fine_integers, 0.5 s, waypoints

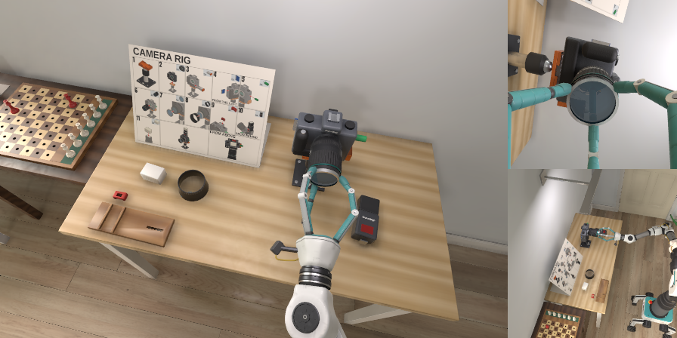R 741 -394 207, 100 2 0, 1 -29 96, 63, tips 0 -38 198, 34 18 199, -32 21 199. Base. Camera 392 -295 767, 52 9 -85, 21 -98 2
74138,-39368,20667,14214,10710,14343,6316,0,-3758,19846,3375,1772,19910,-3216,2068,19903,0,0,0

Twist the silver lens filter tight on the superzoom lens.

74026,-39346,20660,13840,10997,13982,6826,0,-4052,19864,3623,1899,19946,-3493,2229,19941,1,15,2
